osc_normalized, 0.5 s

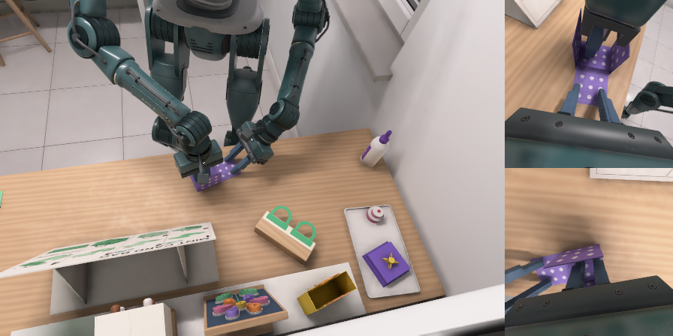R 383 85 19, 7 5 -100, 62 -78 0, 16. L 318 155 16, 39 -53 -76, -81 -59 -1, 33. Base. Camera 770 230 812, -49 -2 -87, -19 98 8

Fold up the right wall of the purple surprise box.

[0.068, -0.156, 0.284, 0.143, -0.181, 0.003, 0.70, 0.000, 0.000, 0.000, 0.000, 0.000, 0.000, 0.40, 0.000, 0.000, 0.000]
